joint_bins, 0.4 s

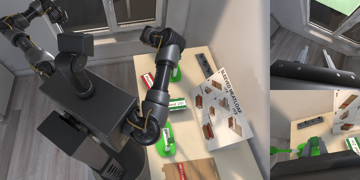R joints 108 -13 -134 74 -78 -1 42, 646 -122 255, 45 -50 -74, -75 -66 -1, 22. L joints 136 83 -132 98 -77 -29 -27, 462 714 313, 37 49 -79, 80 -60 0, 46. Torso joints 837. Camera -107 -373 1183, 38 32 -87, 56 -82 -6

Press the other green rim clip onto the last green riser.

131 128 130 131 125 128 129 0 129 129 128 129 127 127 128 108 128
